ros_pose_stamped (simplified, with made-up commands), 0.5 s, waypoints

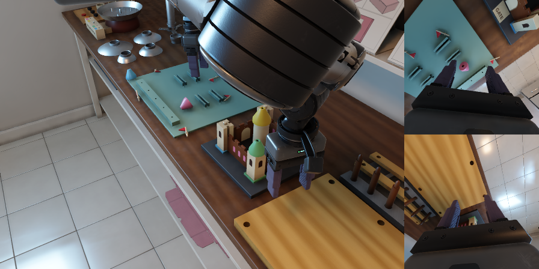R 300 -340 221, 0 0 -100, -99 -11 0, 57. L 221 260 178, 5 -13 -99, -52 -85 9, 68. Base. Camera 67 -816 748, 11 78 -61, 98 -17 -4
right_pose: {position: {x: 0.3003, y: -0.3402, z: 0.2215}, orientation: {x: -0.745, y: 0.667, z: 0.000, w: 0.002}}
right_gripper: {position: 0.0574}
left_pose: {position: {x: 0.2206, y: 0.2600, z: 0.1780}, orientation: {x: 0.961, y: -0.265, z: 0.042, w: 0.058}}
left_gripper: {position: 0.0682}
base: {forward: 0.0000, left: 0.0000, turn_left: 0.000}

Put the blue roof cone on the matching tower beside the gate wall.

right_pose: {position: {x: 0.3003, y: -0.3404, z: 0.2215}, orientation: {x: -0.745, y: 0.667, z: -0.001, w: 0.001}}
left_pose: {position: {x: 0.1003, y: 0.4214, z: 0.1425}, orientation: {x: 0.907, y: -0.404, z: 0.082, w: 0.082}}
base: {forward: -0.0001, left: 0.0000, turn_left: 0.000}
